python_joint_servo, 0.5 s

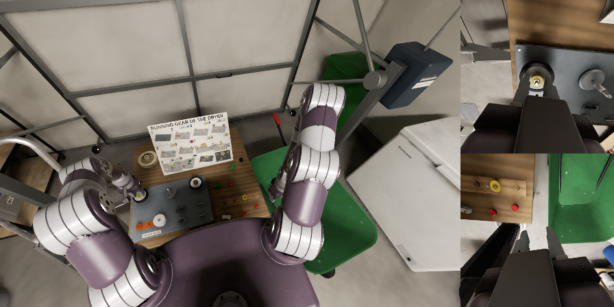R joints 30 49 8 141 0 -18 -45, 254 -300 136, 0 0 -100, 26 -96 0, 38. L joints 21 47 55 48 0 30 -27, 463 346 69, 0 0 -100, -9 -100 0, 30. Torso joints 904. Base. Camera 13 -18 909, 56 -15 -82, -25 -97 0
right.servo_j([0.526, 0.856, 0.143, 2.455, -0.008, -0.311, -0.785])
right.gripper.move(0.038)
left.servo_j([0.375, 0.813, 0.967, 0.831, 0.006, 0.525, -0.472])
left.gripper.move(0.030)
torso.move(0.904)
base.move(0.000, 0.000, 0.000)

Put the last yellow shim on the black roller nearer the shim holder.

right.servo_j([0.471, 0.869, 0.148, 2.443, -0.007, -0.318, -0.730])
left.servo_j([0.373, 0.771, 0.974, 0.857, 0.006, 0.534, -0.470])
left.gripper.move(0.039)
